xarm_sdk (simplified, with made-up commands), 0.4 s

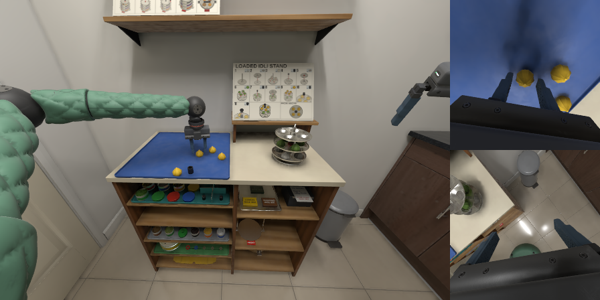R 571 -360 281, 33 -9 -94, -26 -97 0, 110. L 737 292 35, 0 0 -100, 39 -92 0, 47. Base. Camera 147 20 397, 85 20 -49, 23 -97 0
right.set_servo_cartesian([570.9, -360.3, 281.0, -180.0, -19.7, -14.9])
right.set_gripper_position(850)
left.set_servo_cartesian([736.5, 292.2, 34.9, -179.8, 0.0, 22.7])
left.set_gripper_position(363)
base.move(0.0, 0.0, 0.0)

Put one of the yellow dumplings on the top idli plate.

right.set_servo_cartesian([570.8, -360.0, 281.1, -180.0, -19.8, -14.9])
left.set_servo_cartesian([737.1, 291.8, 21.8, -180.3, 0.2, 23.8])
